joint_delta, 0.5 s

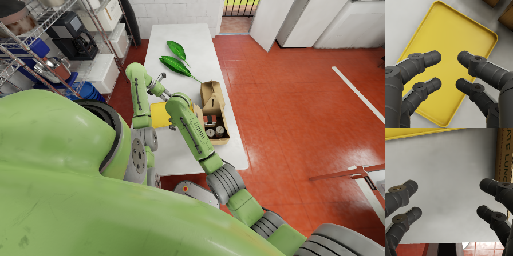R joints -57 5 58 51 38 -127 160, 392 233 210, 21 11 -97, 49 -87 0, 70, tips 18 -43 147, 18 43 146, -18 43 146, -18 -43 146. L joints 37 -12 77 45 64 -117 73, 533 413 221, 43 -20 -88, -42 -91 0, 18, tips 19 17 147, 18 -17 147, -18 -17 147, -18 17 147. Torso joints 770. Base. Camera 92 33 819, 44 21 -87, 43 -90 0

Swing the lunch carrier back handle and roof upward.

R606404529571519512394501t500500500i500500500m500501500r500500500 L446537487463479533569501t500500500i500500500m500500500r500500500 B500500500
